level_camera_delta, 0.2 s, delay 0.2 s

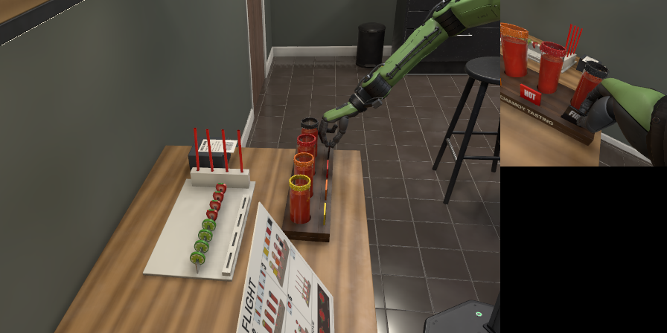R 212 741 1246, -18 96 -22, -98 -16 13, 0, tips 16 42 124, 22 57 123, 4 56 125, -10 40 66. Base. Camera 1644, -3 55 84, 100 6 0

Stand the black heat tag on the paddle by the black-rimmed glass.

R499506501500500502500t502514494i499493497m500494497r500500500 B500500500
